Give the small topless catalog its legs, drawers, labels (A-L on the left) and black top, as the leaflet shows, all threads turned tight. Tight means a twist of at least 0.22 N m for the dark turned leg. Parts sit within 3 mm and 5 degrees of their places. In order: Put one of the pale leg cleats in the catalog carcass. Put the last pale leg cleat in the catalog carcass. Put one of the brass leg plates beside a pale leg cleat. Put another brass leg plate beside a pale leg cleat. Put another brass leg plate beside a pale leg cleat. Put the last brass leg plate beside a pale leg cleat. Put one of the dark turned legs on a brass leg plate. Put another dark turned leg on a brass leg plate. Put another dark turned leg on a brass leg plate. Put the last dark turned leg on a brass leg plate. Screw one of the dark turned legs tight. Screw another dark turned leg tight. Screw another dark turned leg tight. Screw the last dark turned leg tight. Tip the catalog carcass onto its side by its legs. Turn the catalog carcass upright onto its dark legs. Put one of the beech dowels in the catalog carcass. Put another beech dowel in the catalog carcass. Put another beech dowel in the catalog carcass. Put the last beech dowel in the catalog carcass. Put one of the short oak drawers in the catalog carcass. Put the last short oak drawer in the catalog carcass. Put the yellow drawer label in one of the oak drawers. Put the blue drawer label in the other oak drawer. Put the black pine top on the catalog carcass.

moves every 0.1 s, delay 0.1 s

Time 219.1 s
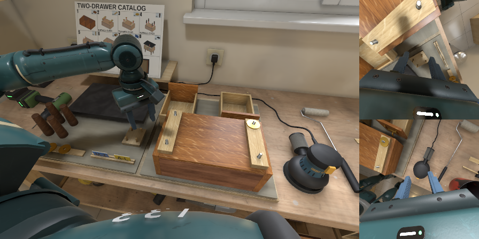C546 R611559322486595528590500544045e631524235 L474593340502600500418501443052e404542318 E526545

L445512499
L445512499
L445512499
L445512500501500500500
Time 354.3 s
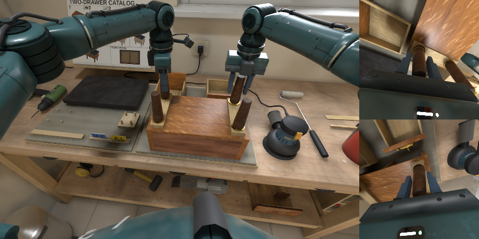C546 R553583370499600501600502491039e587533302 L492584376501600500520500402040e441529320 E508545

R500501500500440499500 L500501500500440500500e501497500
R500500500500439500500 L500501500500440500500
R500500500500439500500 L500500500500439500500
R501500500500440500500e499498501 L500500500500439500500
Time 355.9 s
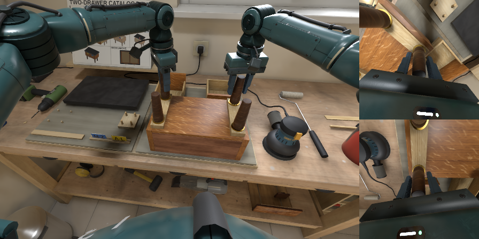C546 R553584370499600502401499483039e587534302 L492584376501600500455501589040e441525320 E508545

R500500500
hold
R500500500500502500461 L500500500500502500460
R500500500500511500500 L500500500500511500500
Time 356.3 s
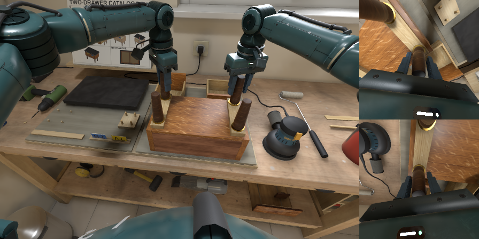C546 R553584370499600502403499476039e587534302 L492584376501600500449501586040e441525320 E508545

R500500500500523500500 L500500500500524500500e501499500
R499500500500540500500 L500500500500540500500
R499500500500553500500 L500500500500553500500
R499500500500559500500e500498500 L500500500500559500500e500502500
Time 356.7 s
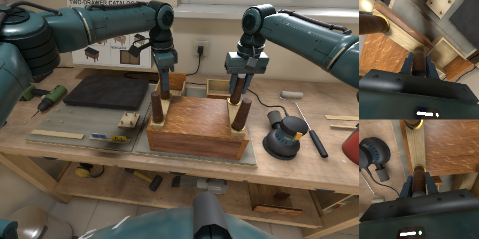C546 R553584370499600502400499500030e587535302 L492584376501600499471501596030e441525320 E508545

R499500500500561500500 L500500500500560500500
R499500500500561500500 L500500500500561500500
R499500500500560500500 L500500500500561499500e498503500
R499500500500560501500e501498499 L500500500500561499500
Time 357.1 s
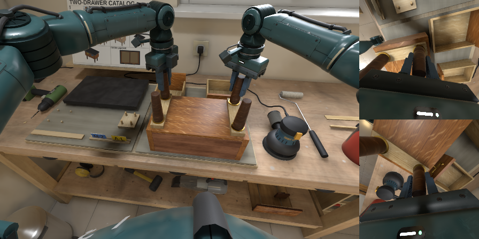C546 R553584370499600502444498583030e587535302 L492584376500600500563500578030e441527320 E508545

R499500500500561501500 L500500500500561500500
R499500500500561500500 L500501500500561500500e499502500
R499500500500560500500 L500501500500560500500
R499500500500560500500 L500501500500560500500
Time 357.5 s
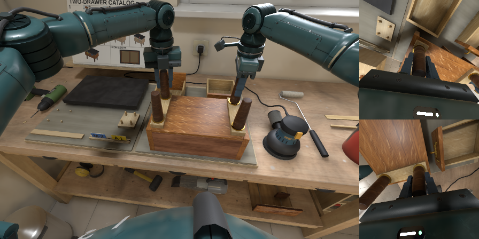C546 R553584370499600502529499596030e587534302 L492584376500600500600500500030e441528320 E508545

R499500500500561500500 L500501500500561500500e499502500
R499500500500561501500 L500501500500561500500
R499500500500561501500e500499501 L500501500499561500500
R499500500500560500500 L500501500499561500500
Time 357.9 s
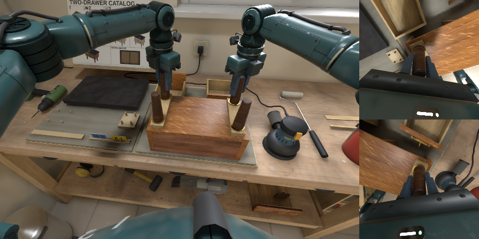C546 R553584370499600501592500539030e587535302 L492584376500600500564500423030e441529320 E508545

R499500500500560500500 L500501500499561500500e499502499
R499500500500561500500 L500501500499560499500
R499500500500561500500e499498501 L500501500499560499500
R499500500500561501500 L500501500499561500500
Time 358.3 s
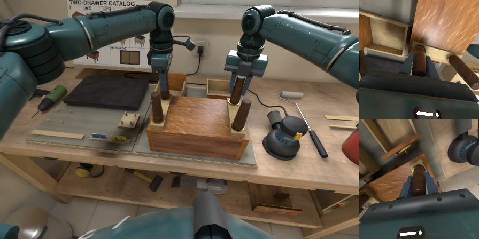C546 R553584370499600502593501463030e587535302 L492584376500600501491501400030e440530320 E508545

R499500500500560501500 L500501500500561500500e500501500
R499500500500560500500 L500501500500561500500
R499500500500561500500e499499501 L500501500500560500500
R499500500500561501500 L500501500500560500500
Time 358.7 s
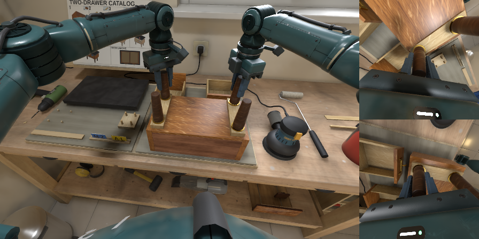C546 R553584370499600502519502402030e587534302 L492584376501600500411501454030e440531320 E508545

R499500500500559501500 L500501500500559500500e502500501
R499500500500551500500e500497499 L500501500500551500500
R499500500500539500500 L500501500500540500500
R499500500500522500500 L500501500500523500500
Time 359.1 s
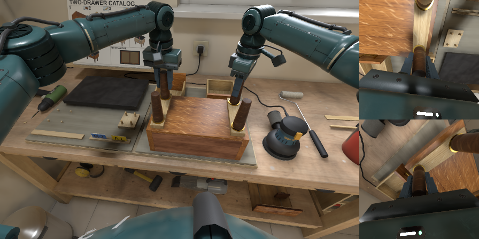C546 R553584370499600502440501420030e587534302 L492584376501600500406501534030e440531320 E508545

R499500500500508500500
hold
L500501500500500500500
R499500500500498500510 L500501500500498500510
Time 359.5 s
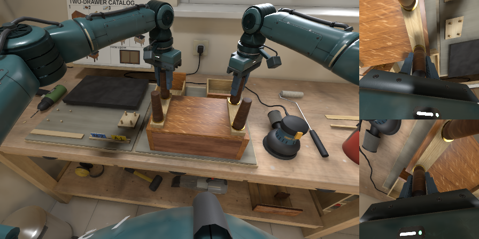C546 R553583370499600502425500433030e587533302 L492584376501600500415501552030e440531320 E508545

R499500500500489500509 L500501500500489500509
R500500500500476500500 L500500500500477500500e500497500
R501500500500460500500 L500499500500460500500
R501500500500447500500 L500499500500447500500
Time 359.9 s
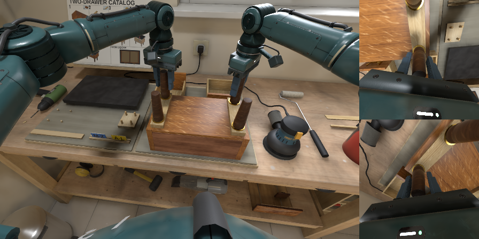C546 R552584370499600502438501422039e587533302 L492584376501600500407501537039e441531320 E508545

R500501500500441500500 L500501500500441500500e500498500
R500500500500439500500 L500500500500439500500
R500500500500439500500 L500499500500439501500
R500500500500440500500e500498500 L500500500500440501500e501498499
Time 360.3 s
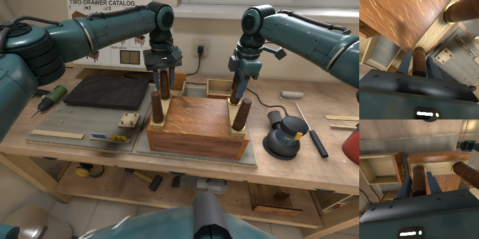C546 R553584370499600501515502401039e587534302 L492585376501600500410501457039e440531320 E508545

R500500500500440500500 L500500500500440500500
R500500500500439500500 L499500500500439500500
R500500500500439500500 L499500500500439500500e499497499
R500500500500439500500 L500500500500439500500
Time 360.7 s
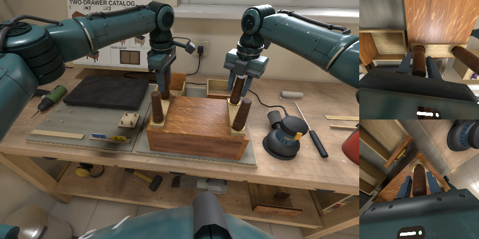C546 R552584370499600501580502440039e587534302 L492584376501600500465501406039e440530320 E508545

R500500500500440500500e500498499 L501499500500440500500
R500500500500440500500 L500500500500440500500e501497500
R500499501500439500500 L500500500500439500500
R500500500500439500500 L500500500500439500500
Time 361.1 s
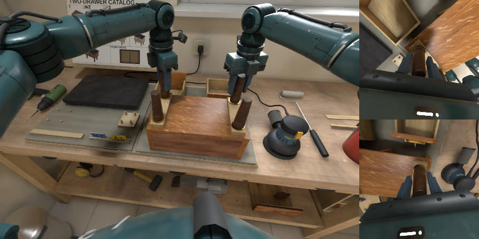C546 R553583370499600501597501524039e587533302 L492584376501600500551500414039e441528320 E508545

R500502499500440500500 L500501500500440500500e501498500
R500500500500440500500 L500500500500440500500
R500499500500439500500 L500499500500439500500e501494499
R500500500500439500500 L500500500500439500500
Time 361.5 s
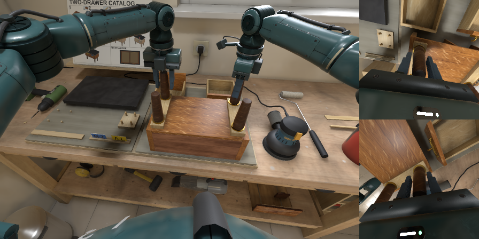C546 R553584370499600501533499595039e587535302 L492585376501600500600499496039e441528320 E508545

R500500500500439500500e500497500 L500499500500439500500
R500500500500440500500 L500500500500440500500
R500500501501440500500 L500500500500440500500
R500500500500439500500 L500501500500439500500e500496499
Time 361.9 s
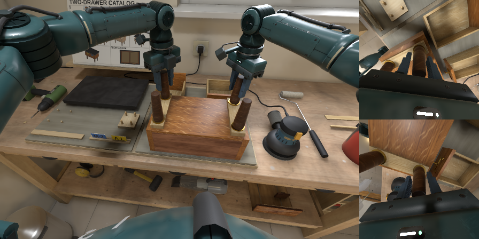C546 R552584370499600501447498585039e587534302 L492584376501600500566500575039e441527320 E508545

R500500500500439500500 L500500500500439500500
R500500500500441500500 L500499500500441500500
R500501500500450500500e501500499 L500500500500449500500
R500500500500461500500 L500500500500461500500
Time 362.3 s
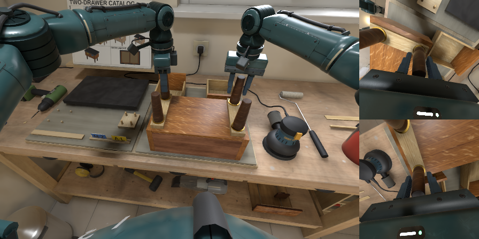C546 R553584370499600502401499513039e587535302 L492585376501600499484501599039e441526320 E508545

R500500500500477500500 L500500500501478500500
R500500500 L500500500501492500500
hold
hold
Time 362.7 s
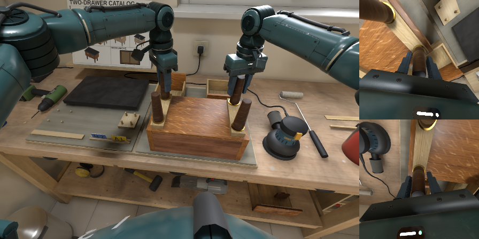C546 R553584370499600502403500476039e587535302 L492585376501600500449500586039e441525320 E508545

R500500500500511500461 L500500500500511500461
R500500500500524500500 L500500500500524500500e501499500
R500500500500540500500e500499500 L500500500499540500500
R499500500500552500500 L500500500500552500500
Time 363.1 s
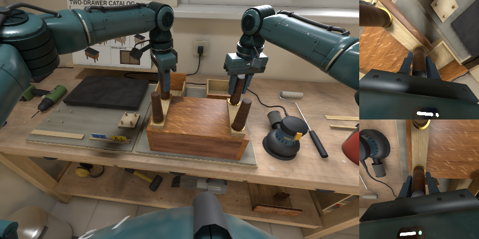C546 R553584370499600502400499492031e587535302 L492585376501600500464500593032e441525320 E508545

R499500500500557500500e500497499 L500500500500557500500
R499500500500558500500 L500500500500559500500
R499500500500559500500 L500500500500559500500e500502500
R499500500500559500500 L500500500500559500500
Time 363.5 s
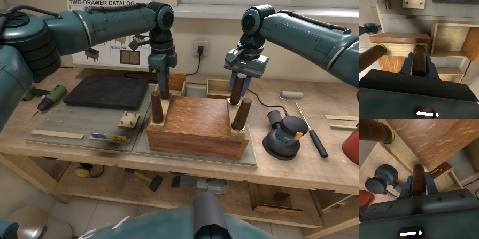C546 R553584370499600502425498566030e587534302 L492584376501600500542500591030e441527320 E508545

R498500500500559500500 L500500500500559500500
R498500500500559500500e500499500 L500500500500559500500e500502500
R498500500500559501500 L500500500499559500500
R498500500500559501500 L500500500499559500500
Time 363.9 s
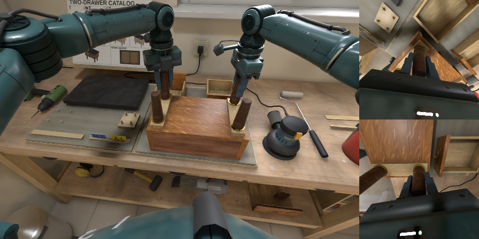C546 R553584370500600501501499600030e587534302 L492585376501600500596499528030e441528320 E508545

R498500500500559500500 L500500500500559500500e500500500
R498500500500559500500 L500500500500560500500
R498500501500559500500e499498499 L500500500500560500500
R498500501501560501500 L500500500500559500500
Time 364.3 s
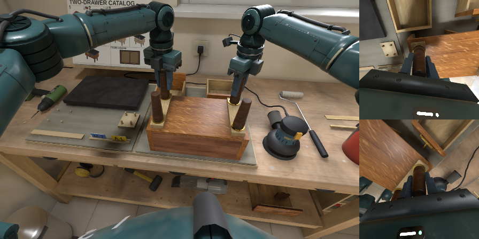C546 R553584370499600501577500564030e587535302 L492585376501600500583499445030e441528320 E508545

R499500500500560500500 L500500500500560500500e499501500
R499500499500561501500 L499500500500560500500
R499500499500561500500 L499500500500561500500
R499501500500561501500 L499501500500561500500e499502500
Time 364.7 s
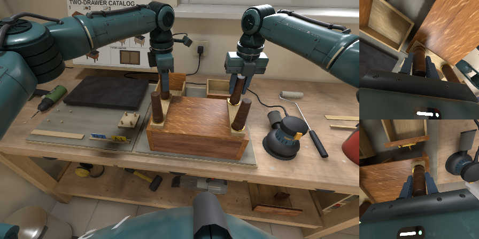C546 R553584370499600501600501495030e587534302 L492585376501600500524500403031e440529320 E508545

R499501501500561501500 L500501500500560500500
R499501500500560501500e500499501 L500501500500561500500
R499501500500561500500 L500502500500561500500
R500501501500560500500 L500502500500561500500e501501501
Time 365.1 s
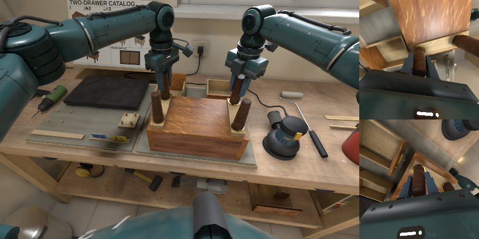C545 R553584370499600502561502421031e587534302 L492584376501600500441501419030e440531320 E508545

R501502501500561500500 L500502500500561500500
R501502501500559501500e500499501 L500502500500558500500
R501502500500548501500 L500502500500548500500
R501502500499536500500 L500502500500535500500
